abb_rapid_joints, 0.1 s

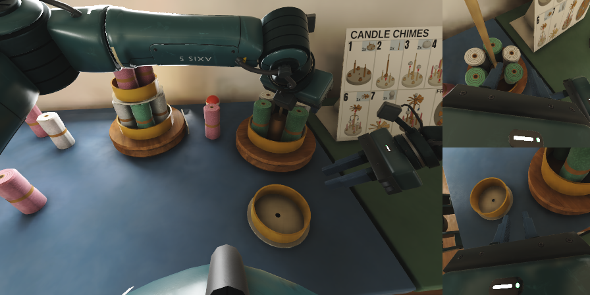R joints 75 84 -78 123 -59 57 -52, 374 -219 69, 12 70 -71, 98 -17 0, 26. L joints 107 4 -93 90 -110 59 56, 501 -165 169, 54 -46 -71, -65 -76 -1, 55. Torso joints 259. Base. Head 1 43. Camera 112 1 393, 73 2 -68, 2 -100 0
T_ROB_R: MoveAbsJ [75.1,83.9,-78.0,122.6,-58.8,56.9,-52.1], vmax, fine, tool0;
T_ROB_R: g_MoveTo 26.4;
T_ROB_L: MoveAbsJ [106.6,3.5,-93.3,90.3,-109.9,58.7,56.1], vmax, fine, tool0;
T_ROB_L: g_MoveTo 54.5;
Set_torso [259.5];
Set_base [0.0,0.0,0.0];
Set_head [1.3,43.1];

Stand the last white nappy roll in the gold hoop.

T_ROB_R: MoveAbsJ [75.2,83.9,-78.0,122.6,-58.9,56.9,-52.0], vmax, fine, tool0;
T_ROB_L: MoveAbsJ [108.9,10.4,-91.1,100.2,-108.1,60.6,56.6], vmax, fine, tool0;
Set_base [-0.1,0.2,0.0];
